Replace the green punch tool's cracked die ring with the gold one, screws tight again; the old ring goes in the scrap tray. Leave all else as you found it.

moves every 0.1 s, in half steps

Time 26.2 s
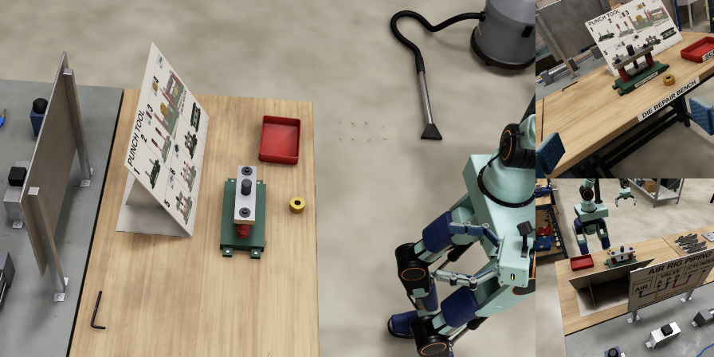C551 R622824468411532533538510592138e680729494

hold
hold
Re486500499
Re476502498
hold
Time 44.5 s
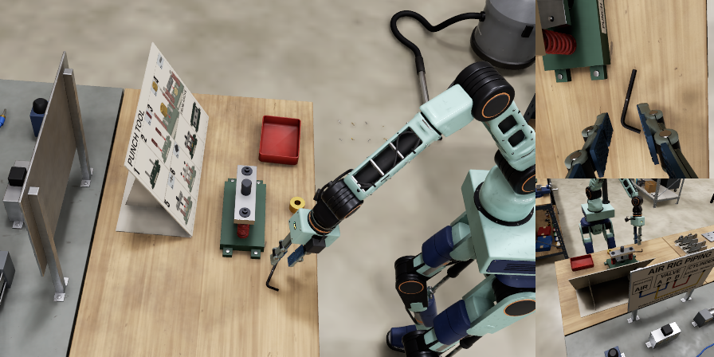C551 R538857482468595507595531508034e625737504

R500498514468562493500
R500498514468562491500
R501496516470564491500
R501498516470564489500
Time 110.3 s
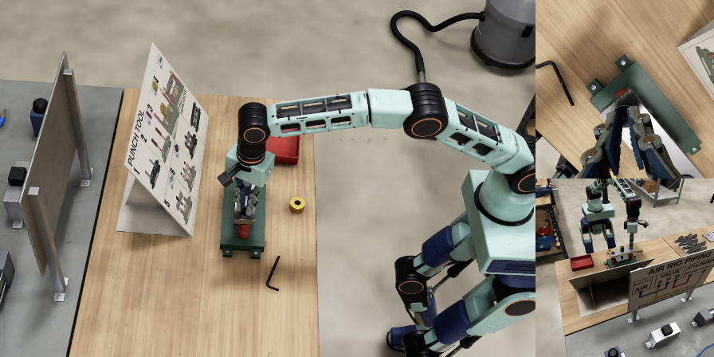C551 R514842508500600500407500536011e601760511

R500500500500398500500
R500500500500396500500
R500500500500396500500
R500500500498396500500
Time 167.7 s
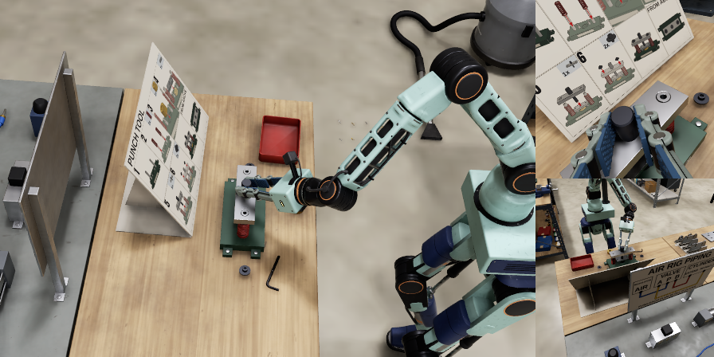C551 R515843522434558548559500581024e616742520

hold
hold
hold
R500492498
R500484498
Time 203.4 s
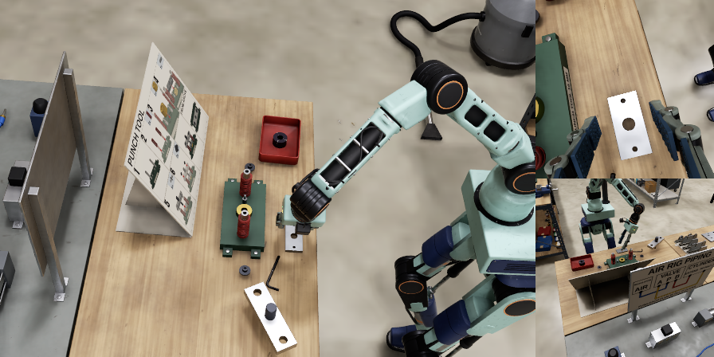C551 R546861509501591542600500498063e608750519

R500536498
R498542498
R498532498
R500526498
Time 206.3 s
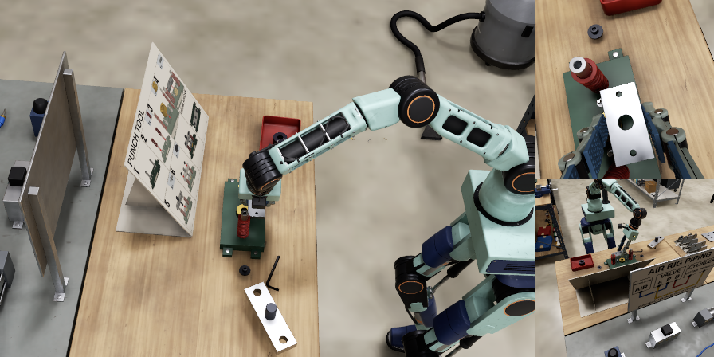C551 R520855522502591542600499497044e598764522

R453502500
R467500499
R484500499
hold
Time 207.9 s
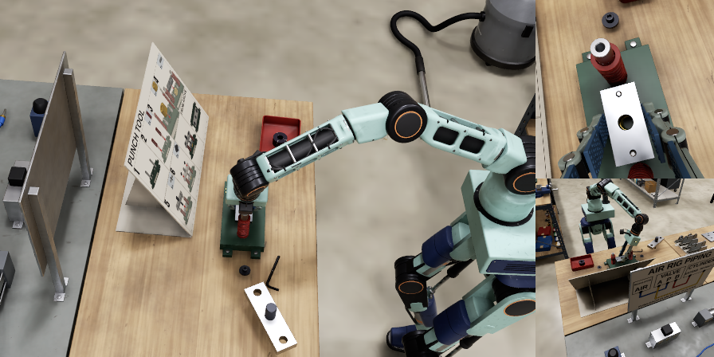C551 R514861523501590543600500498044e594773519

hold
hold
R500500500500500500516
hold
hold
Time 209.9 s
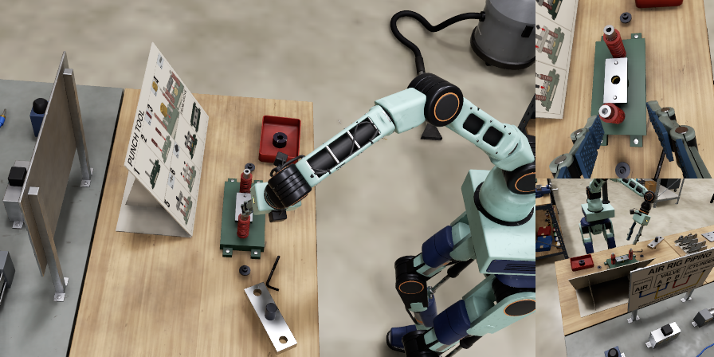C551 R523837499484588545596504527056e607752512

R541486404510452509500e543458479
R540486408510450511500
R536488413510450513500
R536488411512450514500
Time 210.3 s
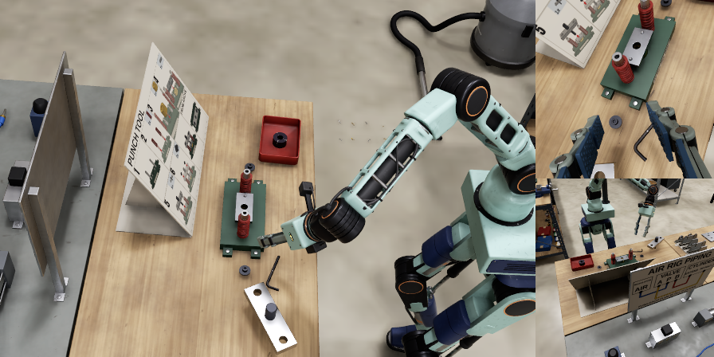C551 R532834479460582542579508561056e617743507

R534488411512452514500
R536488411513452516500
R538488409513452518500
R537490407515452518500
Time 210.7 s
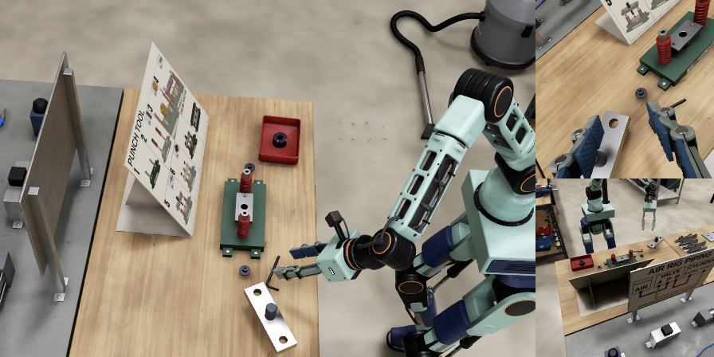C551 R540831459437571530551509586056e625737501

R530510412515458516500e507504470
R518536424515462516500e489518467
R501558457512470512500
R491564485510476509500
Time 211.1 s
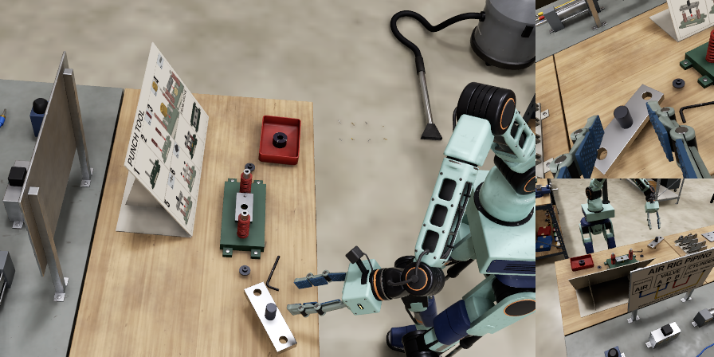C551 R544838443422560518524502597056e624740494

R488556500505484507500
R490540502503490506500
R494520501
hold
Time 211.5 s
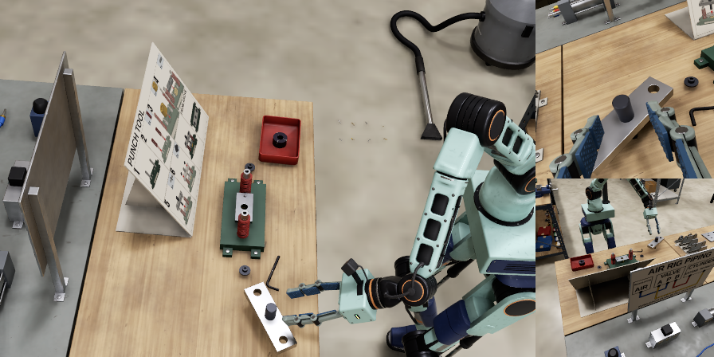C551 R542847443419557513515500599056e621744492

hold
hold
R484510501
R470520501
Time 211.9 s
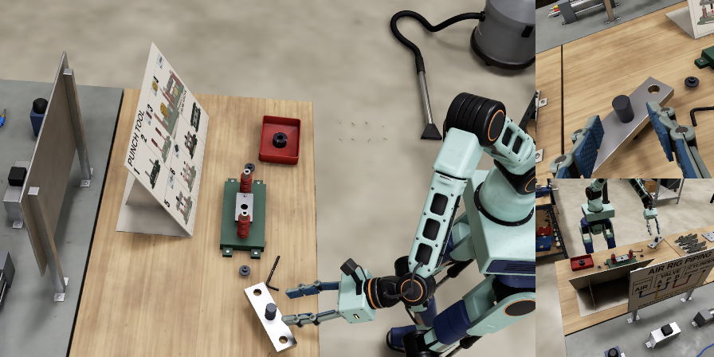C551 R541848443419557513515500599056e620745492

R464524502502498500500
R468522503
R476518502
R480516501
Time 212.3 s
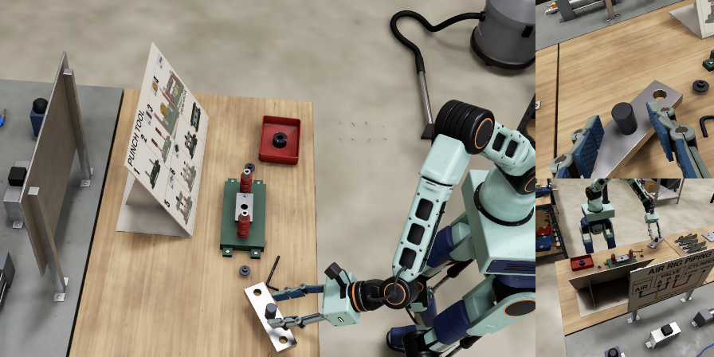C551 R534853444419557513515499599056e616749491

R482512503
R484510503
hold
R498502500
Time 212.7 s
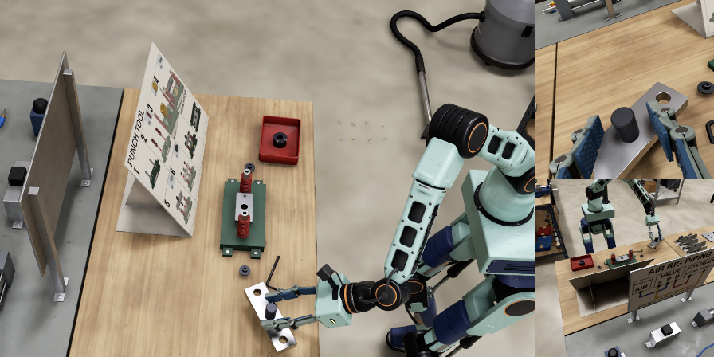C551 R530855444419557513515499599056e614751490

hold
R500500500500500498460
R500500500500500498460
R500498500500500500460
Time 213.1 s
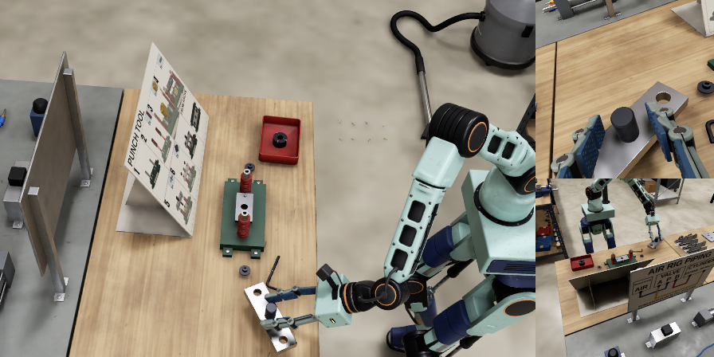C551 R531855444419558512515499599049e614751491

R500500500500500500460
R500500498500500500463
R500500500
hold
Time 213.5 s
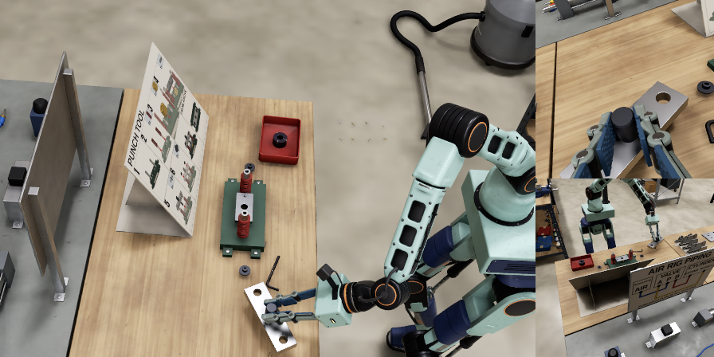C551 R531855444419558512515499599024e614751491

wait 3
R500490500
R500480500
R500464500
R500446500498504502500
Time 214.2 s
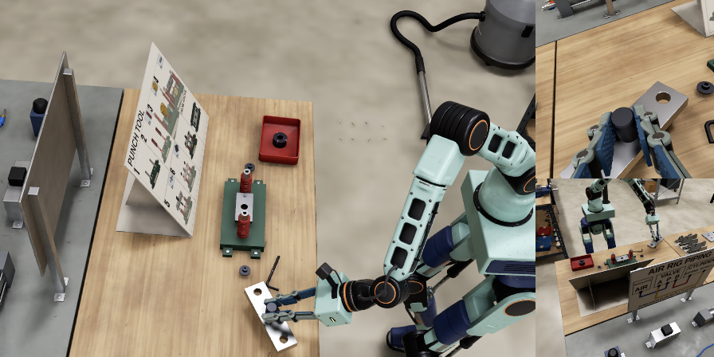C551 R530853444420559512514499599024e615750492

R502430502498506502500e519472517
R503414506500506500500
R502414526500508500500
R502424546500508500500
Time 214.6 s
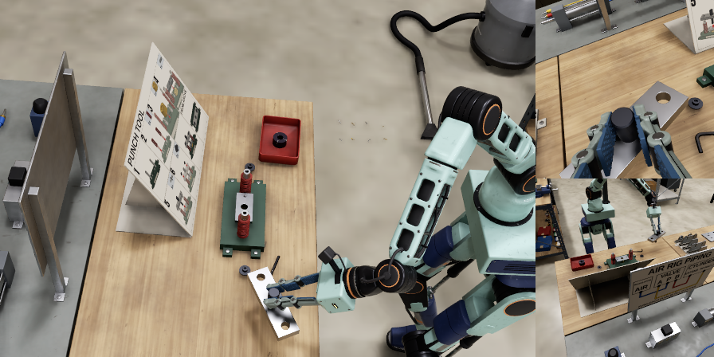C551 R531837446422560516519499598024e621742496

R500448573502510500500
R500462585502512498500
R499472595502516498500
R499472593502516498500
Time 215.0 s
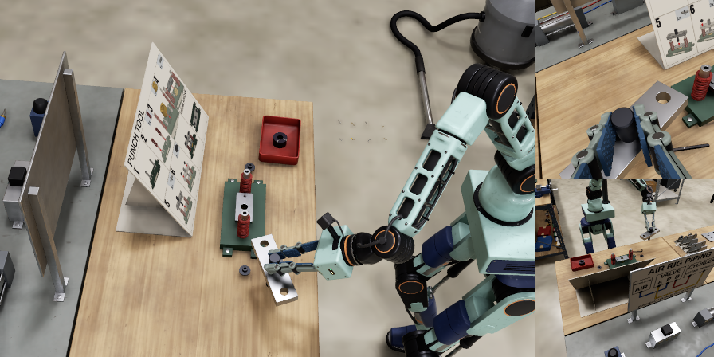C551 R530830464425562523528498596024e627735504

R501476595502516498500
R501478593502516498500
R501478595504516497500
R499478593501516496500e513488532
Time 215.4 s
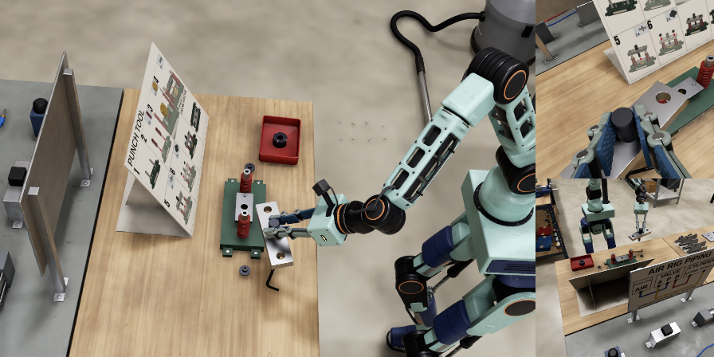C551 R530826484430564532539496592024e632731511

R496482590501516496500e509492529
R490484587502514498500
R481488572502512500500
R472488563504512499500
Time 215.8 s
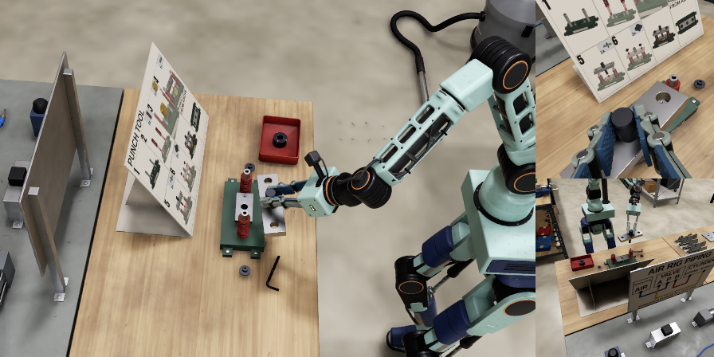C551 R527824503436566540548494587024e633730517

R464492553502510500500
R460498551502508500500
R459502549502508500500
R463510545502508500500
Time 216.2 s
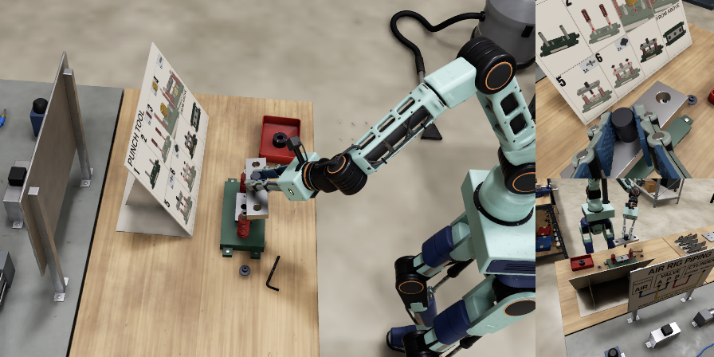C551 R518826515441566545554492583024e627734519

R468522538502506500500
R475532531
R487534518500502500500
R497528507
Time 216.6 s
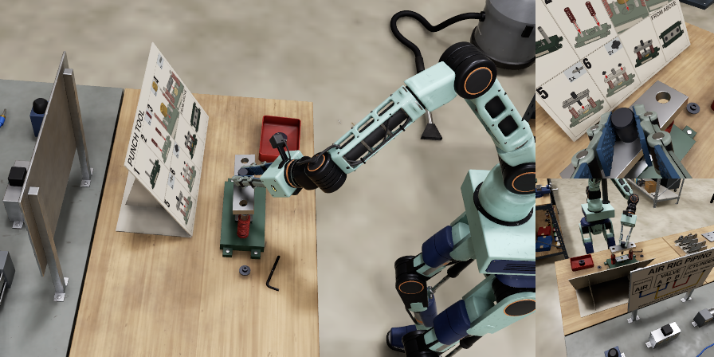C551 R512833522443567548557491581024e620739520

R503512495
hold
hold
R504490499502502502500
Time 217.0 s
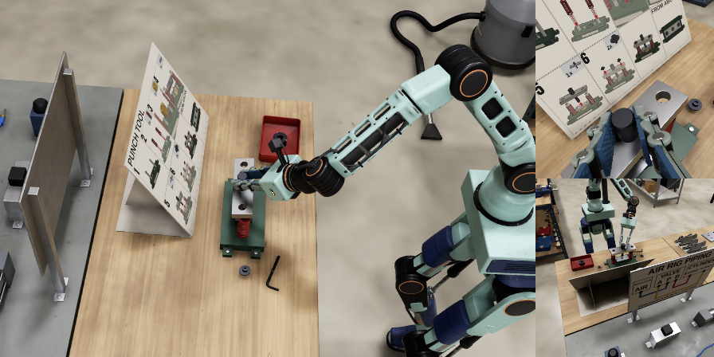C551 R512836522443567548557491581024e618740520

R504492499
hold
R504494499500500500500
R507500503495500495500
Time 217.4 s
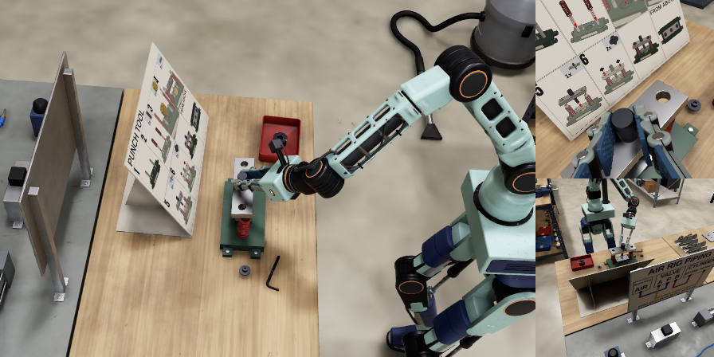C551 R512836522443566549558491581024e618740520

R507506503492500489500
R505508503
R504504499
R508500497
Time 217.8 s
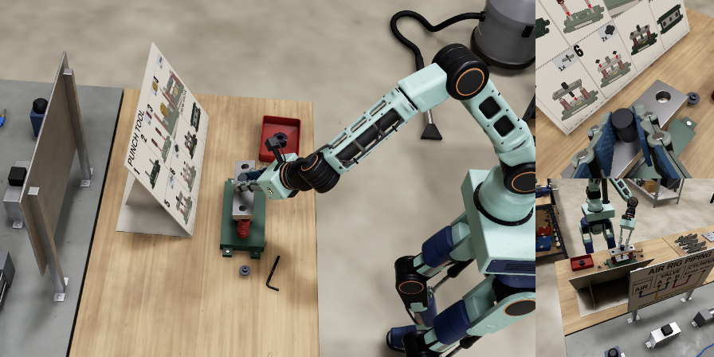C551 R513839523447571546558491581024e617741521

R510498498
R510500500
R508500499
R506496499501500504500
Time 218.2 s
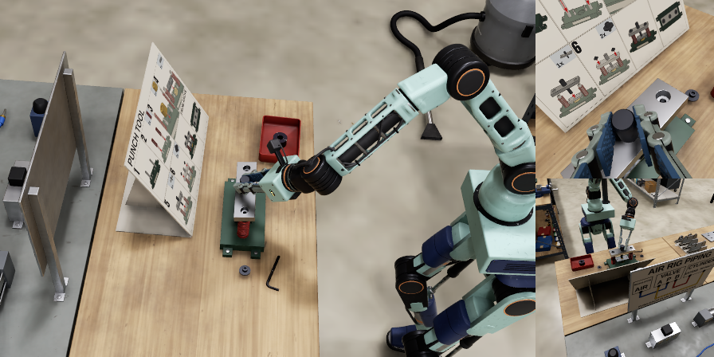C551 R514840523446571546558491581024e618740521

R508494499501500508500
R508494501502500510500
R506494501502500512500
R506494501500500514500
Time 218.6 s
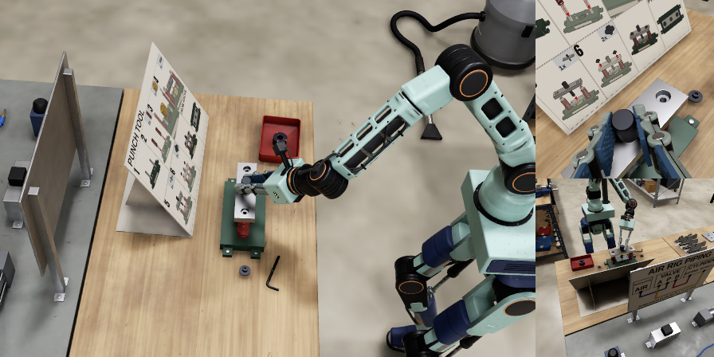C551 R514841522441567546558495581024e619739520

R506496501500502514500
hold
hold
hold
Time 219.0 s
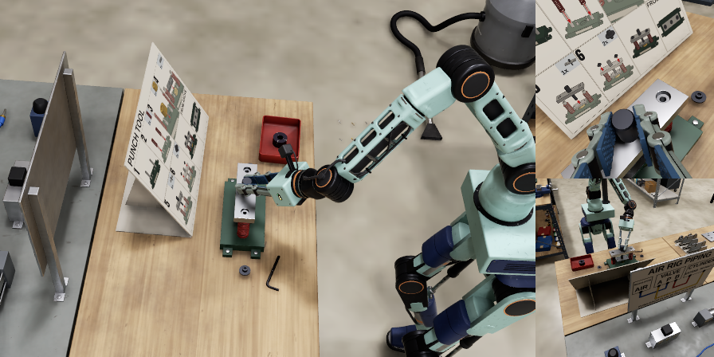C551 R515841523438563546558499581024e619739519

hold
R502494500
R502498500
R504500499
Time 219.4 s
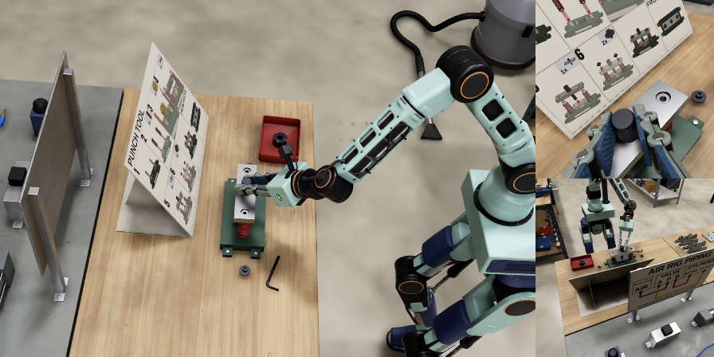C551 R515842523438563546559499581024e619739519

R504500499
R504500499
R502500500
hold
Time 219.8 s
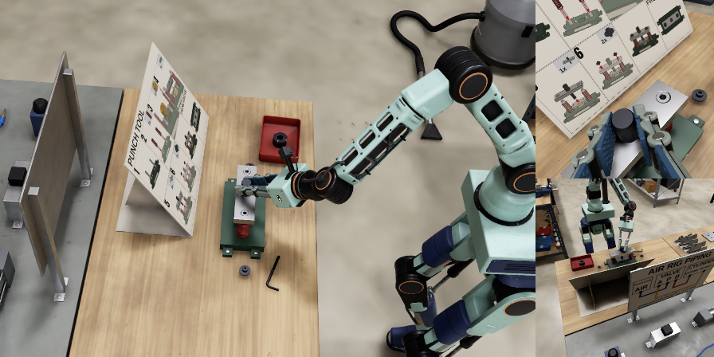C551 R515843523438563546559499581024e618740519

hold
R502504500500500500532
hold
hold
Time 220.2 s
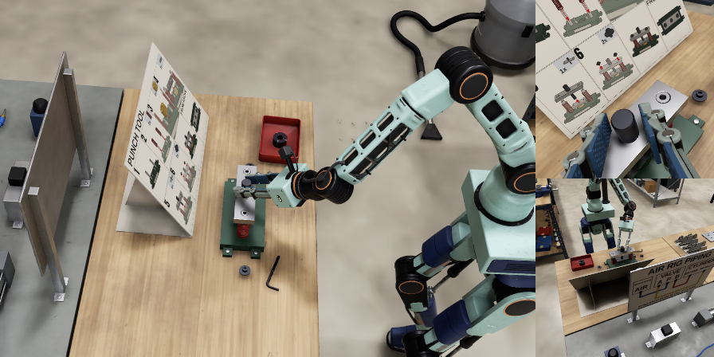C551 R515843523437563546559499581044e618740519

hold
hold
hold
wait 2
R511480494
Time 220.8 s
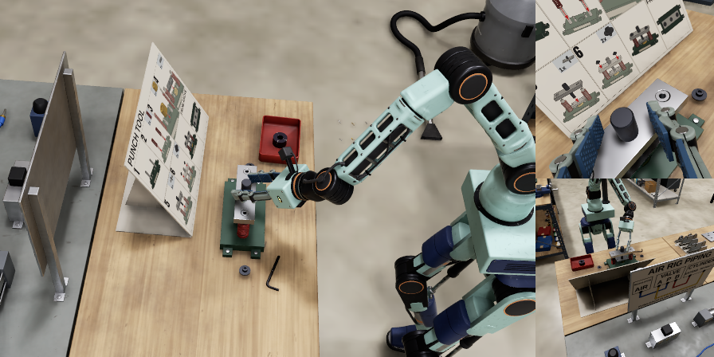C551 R515843523437563546559499581056e618740518

R522460488500500500472
R531438493500500498500
R532436509499500492500
R516456548497504482500e532478533
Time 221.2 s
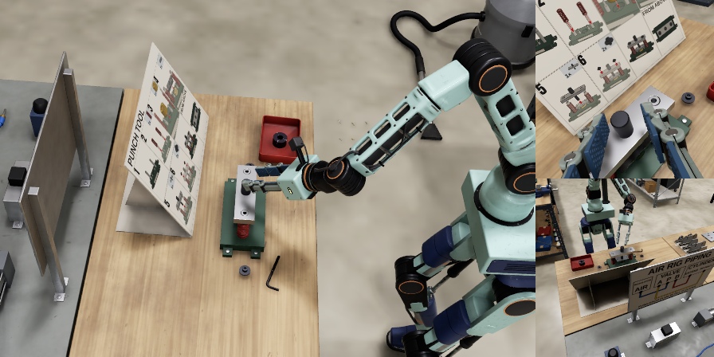C551 R521832522439565546558498581036e627733519

R497484584493506471500e502500550
R487500595490506465500e487512557
R488502589488506465500
R492500584487504468500
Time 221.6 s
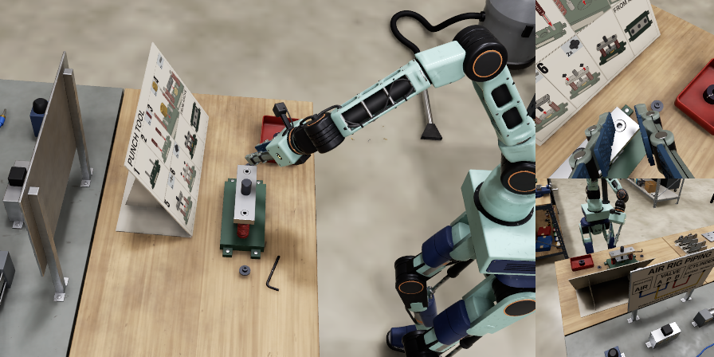C551 R520830540458580544561489579028e626735531

R492502584485504468500
R492506584481506471500
R491516579477508473500
R494540564476508478500
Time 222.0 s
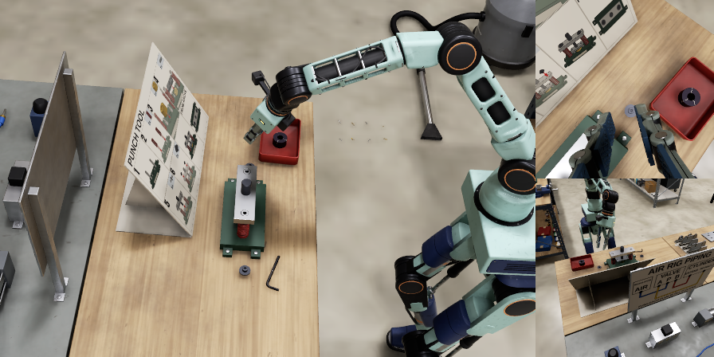C551 R518832559479592532562487577028e618744544

R495566543472510480500
R497582521473512482500
R499588504473512484500
R500580498476510488500
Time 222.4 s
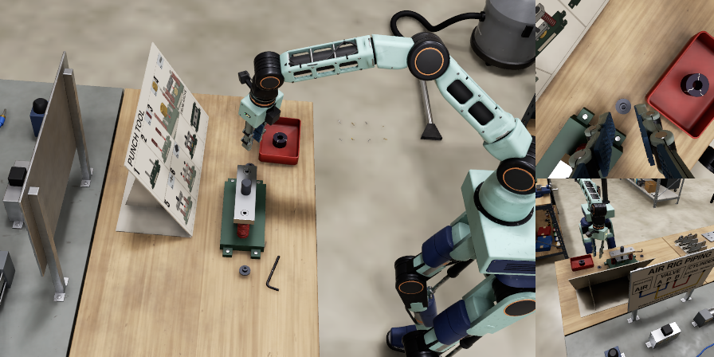C551 R518848564495599513567494574028e608760553

R500568498478508491500
R500554500485506494500
R500538498489504498500
R500518498
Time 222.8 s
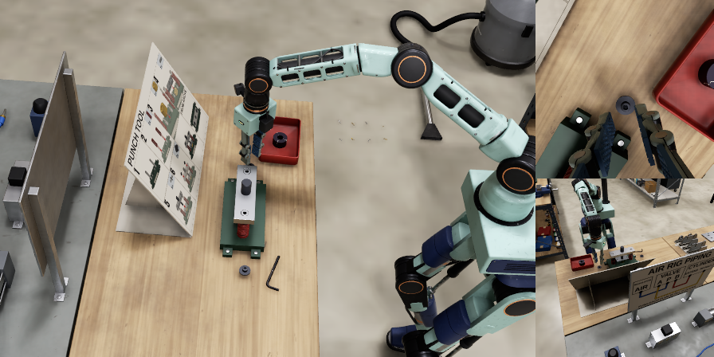C551 R518860564500600500570500571028e603770557

R500506500
R500500500500500500500
hold
hold
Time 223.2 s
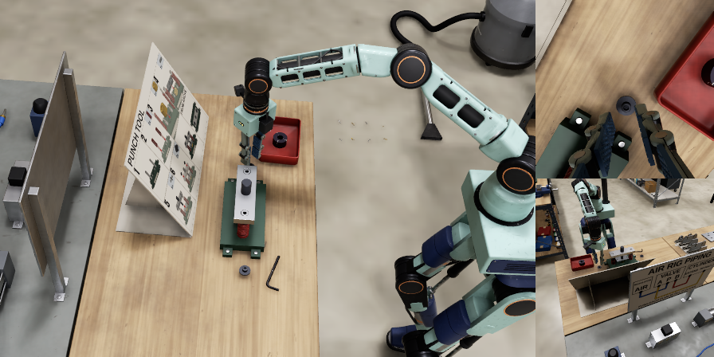C551 R518861564500600500570500571028e603770558

R500514502500500500493
R501528504
R501532506502500500500
R501526504
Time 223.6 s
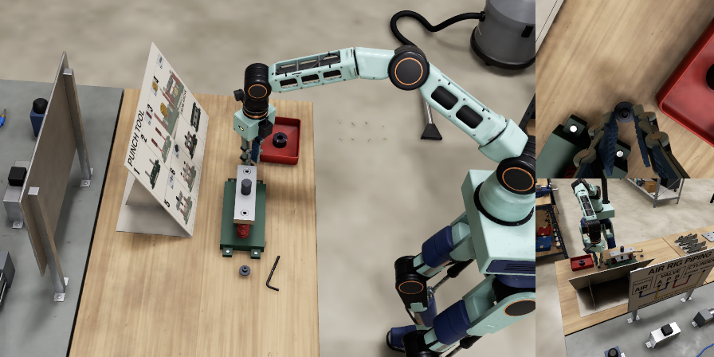C551 R518866565500600500570500571021e603772558

R500520500
R500516500
hold
R498502500
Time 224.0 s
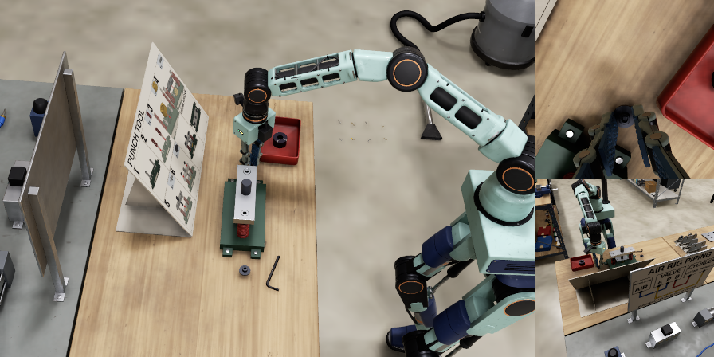C551 R518869565500600501570500571021e602773558

R498500500500500502479
hold
hold
hold
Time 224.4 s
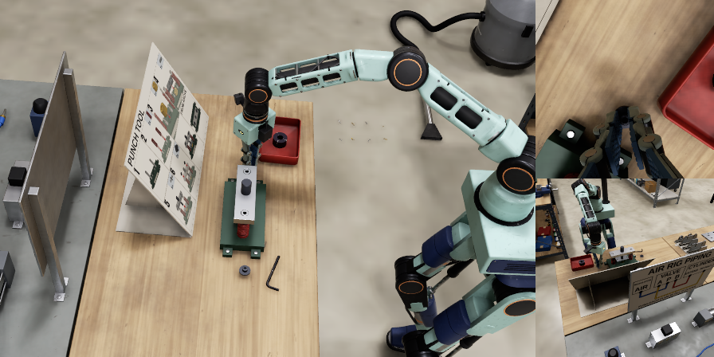C551 R518869565499600501570500571011e602773558

hold
hold
R502486500
R502472500
R500458500500496500500
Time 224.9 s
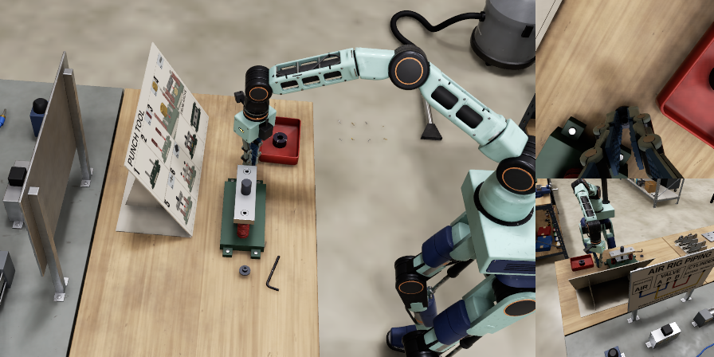C551 R518866565499600501570500571011e603772558

R500450500500490498500
R500434500500484498500
R500420500500476500500
R500410498500470500500
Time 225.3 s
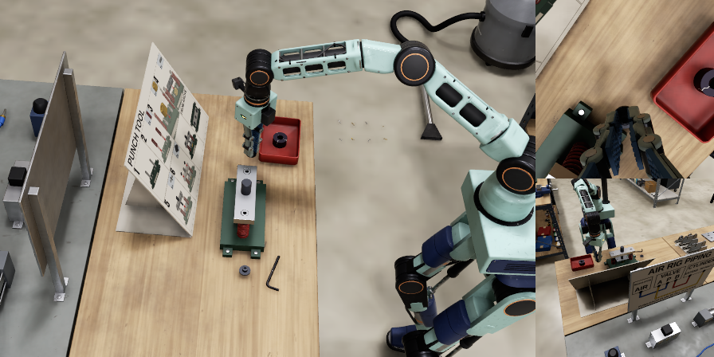C551 R518852565499600501561500579011e605767557

R501412492500468500500
R497426468500468500500
R493446444500468500500
R492472424500468498500e492496473
